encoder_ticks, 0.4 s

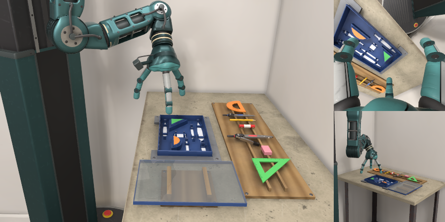R joints -59 -14 119 -42 -112 -86, 236 129 100, 0 0 -100, -66 75 0, 148, tips 0 -84 153, 73 42 153, -73 42 153. Torso joints 811. Base. Camera 637 -586 427, -43 80 -41, 88 48 2
1376,1886,3402,1575,770,1066,148,0,-84,153,73,42,153,-73,42,153,811,0,0,2048

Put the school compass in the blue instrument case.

1374,1886,3402,1574,769,1067,148,0,-84,153,73,42,153,-73,42,153,811,23,-2,1937
